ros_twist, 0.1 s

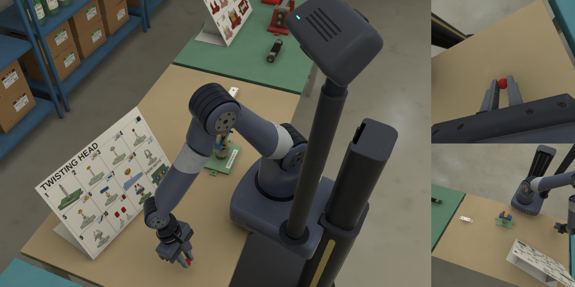R 182 373 55, -35 -4 -94, -2 100 -3, 17. Base. Camera -175 802 1152, 35 -59 -73, -85 -52 0

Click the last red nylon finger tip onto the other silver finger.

twist: {linear: {x: 0.105, y: -0.234, z: 0.095}, angular: {x: -0.18, y: -0.32, z: -1.13}}
gripper: {position: 0.000}
cmd_vel: {linear: {x: 0.000, y: 0.000}, angular: {z: 0.00}}
